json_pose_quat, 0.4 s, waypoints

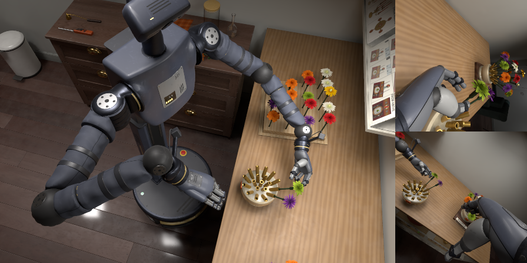R 442 -220 1240, 0 -1 -100, 87 49 0, 96, tips 15 -12 123, 21 106 124, 4 106 125, -13 107 122, -28 104 102. L 627 147 952, 0 -100 2, -81 1 59, 28, tips 14 -25 124, 24 -68 126, 7 -68 126, -10 -40 66, -21 -40 59. Base. Camera 650 -461 2076, -36 40 -84, 75 66 -1
{"right": {"position": [0.442, -0.220, 1.240], "rotation": [0.002, 0.503, 0.864, -0.003], "gripper": 0.096, "thumb": [0.015, -0.012, 0.123], "index": [0.021, 0.106, 0.124], "middle": [0.004, 0.106, 0.125], "ring": [-0.013, 0.107, 0.122], "little": [-0.028, 0.104, 0.102]}, "left": {"position": [0.627, 0.147, 0.952], "rotation": [0.637, 0.622, -0.319, 0.325], "gripper": 0.028, "thumb": [0.014, -0.025, 0.124], "index": [0.024, -0.068, 0.126], "middle": [0.007, -0.068, 0.126], "ring": [-0.010, -0.040, 0.066], "little": [-0.021, -0.040, 0.059]}, "base": [0.000, 0.000, 0.000]}

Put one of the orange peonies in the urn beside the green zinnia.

{"right": {"position": [0.442, -0.221, 1.240]}, "left": {"position": [0.586, 0.241, 0.991], "rotation": [0.482, 0.683, -0.268, 0.479], "thumb": [0.015, -0.025, 0.124], "middle": [0.007, -0.069, 0.126], "little": [-0.021, -0.039, 0.060]}}
